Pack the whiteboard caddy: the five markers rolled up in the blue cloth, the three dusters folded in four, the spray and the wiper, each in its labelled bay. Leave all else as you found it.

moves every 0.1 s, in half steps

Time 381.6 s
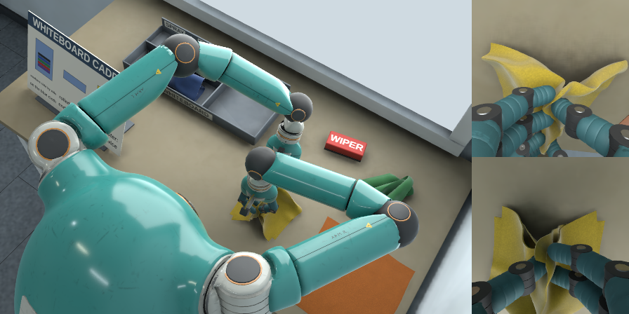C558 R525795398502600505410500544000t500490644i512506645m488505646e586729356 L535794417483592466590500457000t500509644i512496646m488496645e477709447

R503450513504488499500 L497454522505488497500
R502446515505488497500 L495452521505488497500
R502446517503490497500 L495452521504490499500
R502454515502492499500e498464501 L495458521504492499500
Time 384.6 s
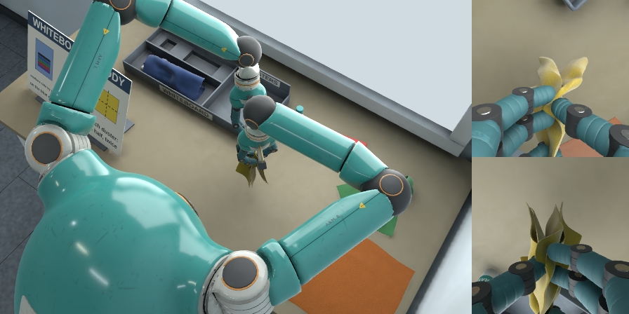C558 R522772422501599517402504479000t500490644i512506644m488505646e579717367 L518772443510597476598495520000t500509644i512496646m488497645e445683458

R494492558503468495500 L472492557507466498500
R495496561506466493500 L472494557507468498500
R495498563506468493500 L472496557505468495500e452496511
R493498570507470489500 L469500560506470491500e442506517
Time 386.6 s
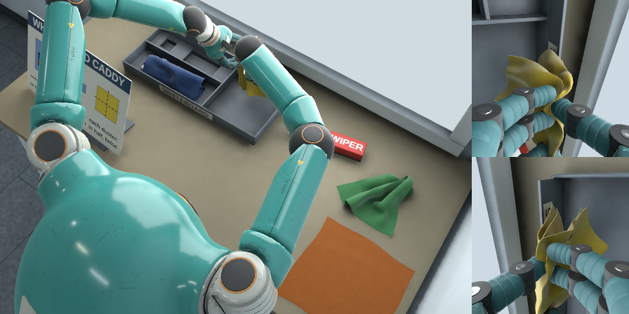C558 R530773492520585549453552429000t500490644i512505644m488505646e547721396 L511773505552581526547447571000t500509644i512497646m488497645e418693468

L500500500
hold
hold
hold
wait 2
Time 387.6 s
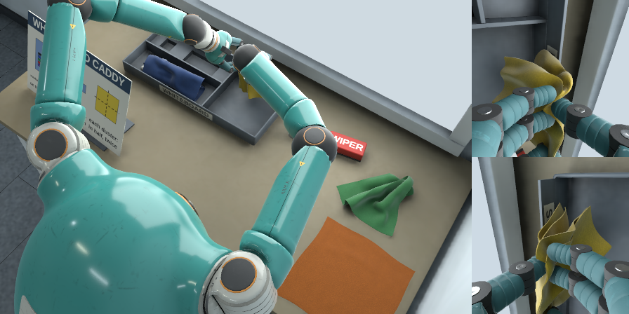C558 R530777493522581554455558432000t500490644i512505644m488505646e549722395 L512777506554578531545442568000t500509644i512497646m488497645e418695469

R509536506510500494500 L505536505510500494500e509518506
R512528509507500496500 L508528508507500496500
R515524516507500498500 L511526513505500497500
R516524518505500497500 L512526517505500497500
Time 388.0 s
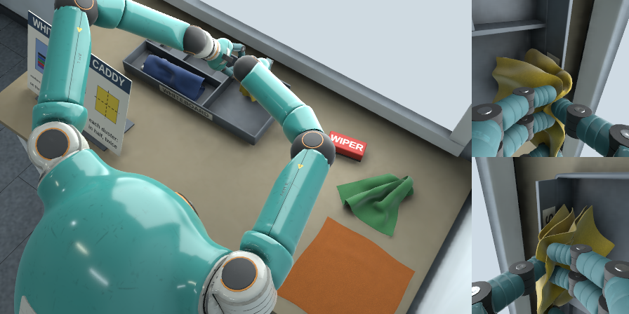C558 R532783496524578558457562435000t500490644i512505644m488505646e548726395 L514784508556575535543437565000t500510644i512497646m488497645e420700470

R517522516 L512522517
R512522511502500499500 L509522513
R505520503500500502500 L503520505498500501500
R501520496495500505500 L499520496495498505500
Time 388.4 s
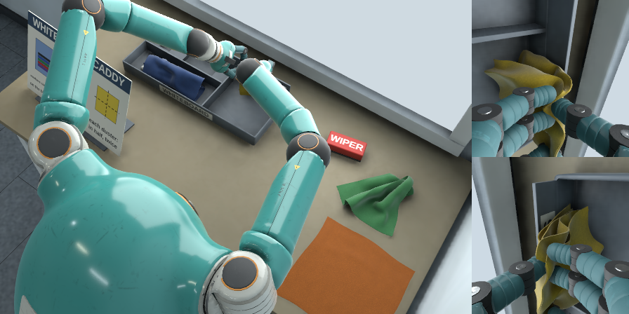C558 R534788497523578558457562434000t500490644i512505644m488505646e547729396 L515788510556575535543438565000t500510644i512497646m488497645e423704471

R497520487492500506500 L493518488494498509500e501510502
R492520482492500506500 L488518483494500509500
R490516481494500507500 L486516482494500507500
R491508485497500505500 L489510487495498505500
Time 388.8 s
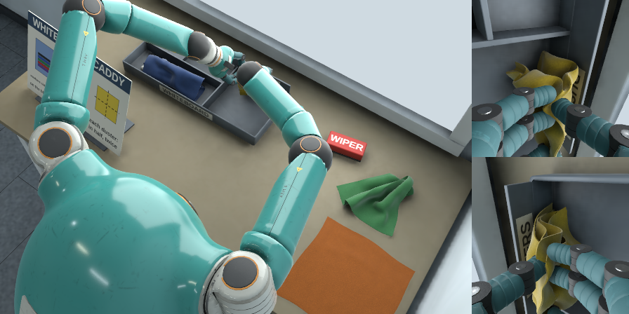C558 R532792494519582554454557431000t500490644i512505644m488505646e548731395 L513792507552580531546443568000t500510644i512497646m488497644e423705472

R496506491 L492506492
hold
hold
hold
hold
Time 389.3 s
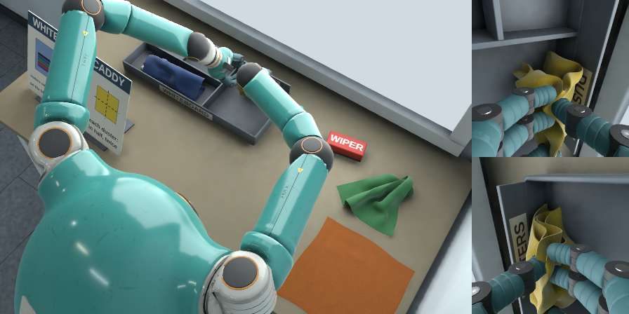C558 R531792493519582554454556431000t500490644i512505644m488505646e549732395 L513792506551580531546444569000t500510644i512497646m488497644e422705472

R498500493498500501500 L495502495498500501500
R495500488493500504500 L490502489495500505500
R490502483490498508500 L487502485492500508500
R487504478489498510500 L484504480489498510500
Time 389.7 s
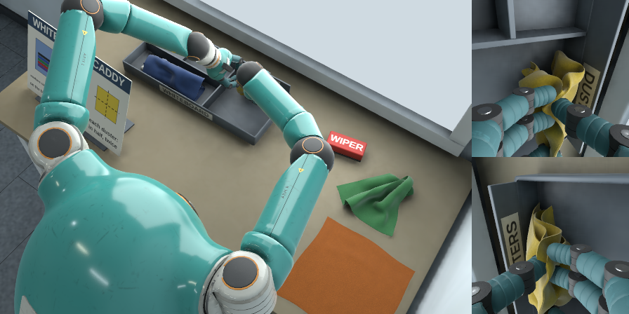C558 R529793491516585550453551428000t500490644i512505644m488505646e549731395 L511793504549583528548448571000t500510644i512497646m488497644e422704471

R487508476489500510500 L483506477489498512500
R487508476487500511500 L482508479489500512500
R487510476485500513500 L484510480485500513500
R487512478484500515500 L484512482482498514500
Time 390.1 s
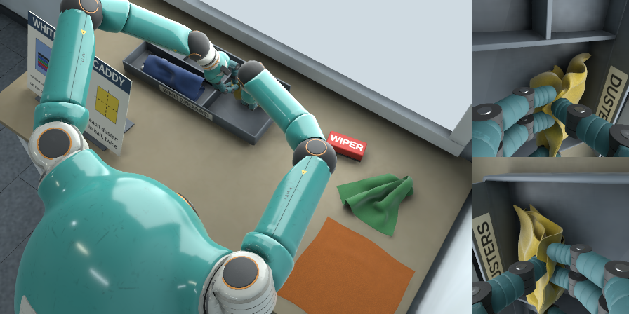C558 R526794486508590542449540424000t500490644i512505644m488505646e550732394 L507794499541589520551460576000t500510644i512497646m488497644e422704471

R487516478482500516500 L484516482482500516500
R489518479479500518500 L484518480479500518500
R492518482479500518500 L488520483479500518500
R493520486479500518500 L491522487480500516500
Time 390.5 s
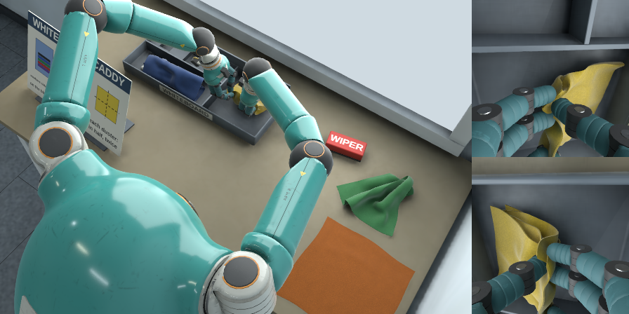C558 R523798481496596529445523419000t500490644i512505644m488505646e548735395 L504798494530595506555477581000t500509644i512497646m488497644e424707472

R495522488482500514500 L492524492482500514500
R498522491485500511500 L493522494486500513500
R499524494485500509500 L495524495488500514500
R499526496487500509500 L497526497489500512500
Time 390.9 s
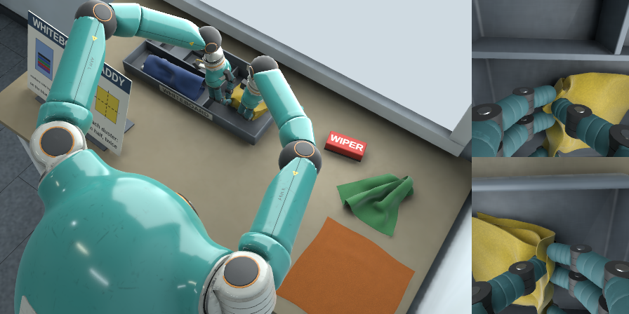C558 R521803479487598517444507417000t500491644i512505644m488505646e542738397 L503803492521598495556493582000t500509644i512497646m488497644e429712472

R501522496490500508500 L498522500489500510500
R502514499493500504500 L500516500492500506500
R502508499495500503500 L500510500
hold
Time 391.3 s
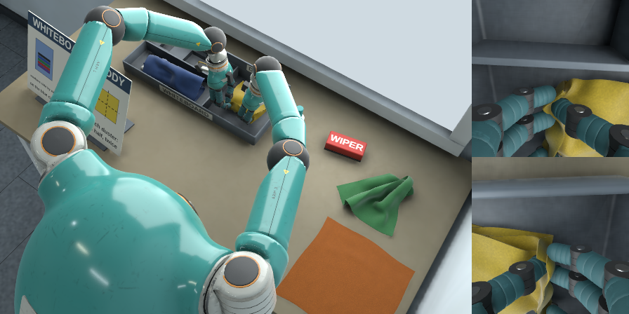C558 R521807479482598512444500417000t500491644i512505644m488505646e537740399 L503807491516598489556500583000t500509644i512496646m488497644e432716472

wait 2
Rt500520489i500488494m500484491 Lt500480489i500516491m500512493
Rt500509495i500497498m500495496 Lt500491495i500505496m500502498
Rt500496500i500508501m500507499 Lt500504500i500491500m500490501
Rt500491501i500511502m500511500 Lt500509502i500487501m500486503
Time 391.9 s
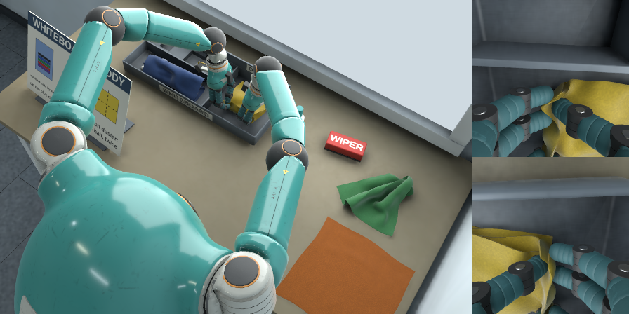C558 R521807479483598511444500417003t500489644i512509645m488509645e537740399 L503807491516598489556500583001t500511644i512493645m488492645e432716472

Rt500490502i500512503m500511501 Lt500510502i500486501m500486502
Ri500507502 Lt500506502i500492501m500492502
Rt500498501i500502501m500503501 Lt500502500i500497500m500498500
hold
Rt500501500 Li500501500
Rm500499500
hold
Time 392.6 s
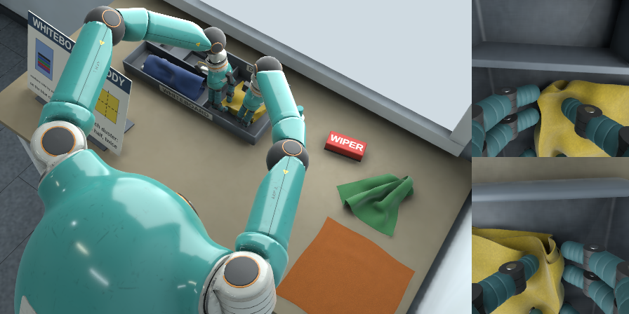C558 R521807479483598511444500417018t500482646i512517647m488517647e537740399 L503807492516598489556500583018t500518645i512483646m488483647e432716472

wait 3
R500496500 L500496500
R500490500502502499500 L500492500500500502500e505490497
R500484500 L498488500
R499482496502500499500 L499482498
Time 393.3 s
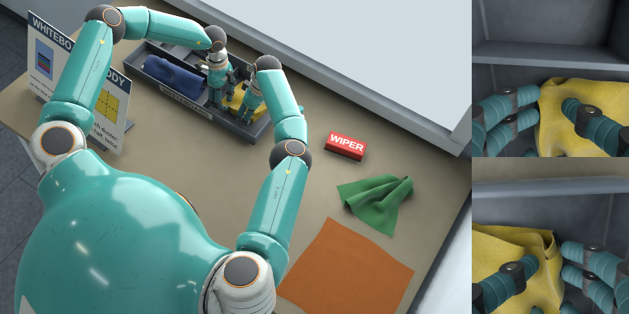C558 R521805479483598513443501418018t500482646i512517647m488517647e539739398 L503805491515598489556500583018t500518645i512483646m488483647e432714472

R497478495503502497500 L497478497
R499472494503502497500e527478492 L496474499500502500500
R498470491503502497500 L495472497
R499468489503502497500 L495468497502502500500
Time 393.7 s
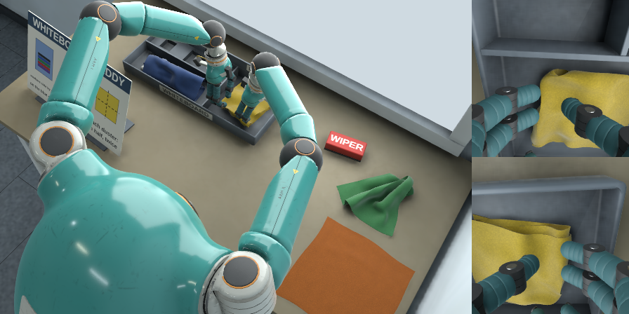C558 R521799477486598515442505418018t500482646i512517647m488517647e544735396 L502800491515598489557500582018t500518645i512483646m488483647e430711472

R502464484501502494500 L492464498504502501500
R506460477501502494500 L490460498506502501500
R508458469501504494500 L488454497508504500500
R510456467501504494500 L488452497508504500500
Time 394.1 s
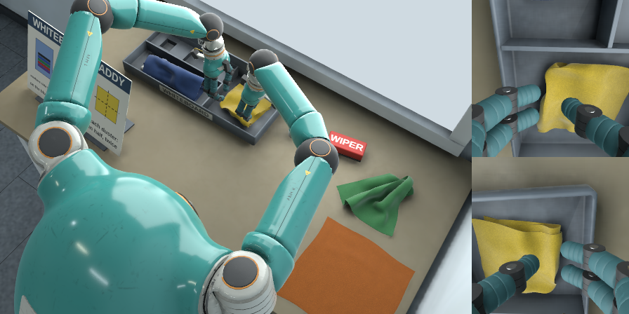C558 R522790472491598517441509420018t500482646i512517647m488517647e552730393 L500791490515599493559497581018t500518645i512483646m488483646e426704471

R509462471 L488458497
R505472479499502498500 L490470500502502500500
R503486488 L496486499
hold
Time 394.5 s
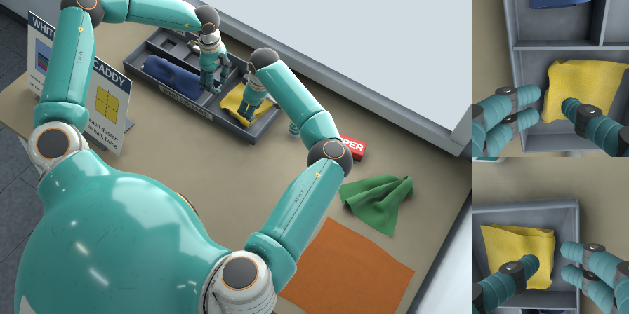C558 R523784467494598517440510421018t500482646i512517647m488517647e557726390 L498784490515599496560495580018t500518645i512483646m488483647e423700470

hold
R509500480499500498500t500497500i500504500m500504500
R519500455495500497500t500488500i500512500m500512500e535490476 L500498500
R531500431493500496500t500480500i500520500m500520500e551486461
